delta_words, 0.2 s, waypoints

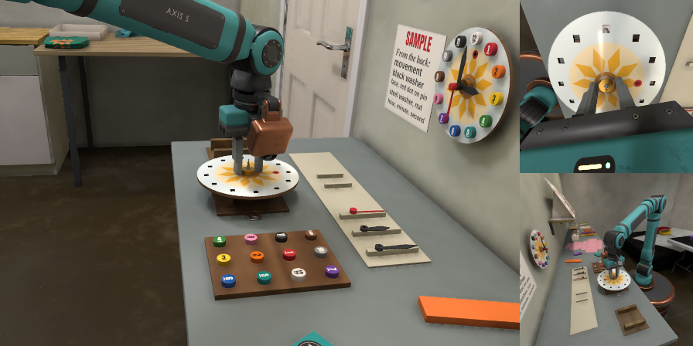R -6 350 815, -1 100 0, 91 1 40, 32. Base. Camera 414, 2 41 91, 100 -5 0

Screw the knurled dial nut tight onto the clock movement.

R right 0 ccw 39 B500500500
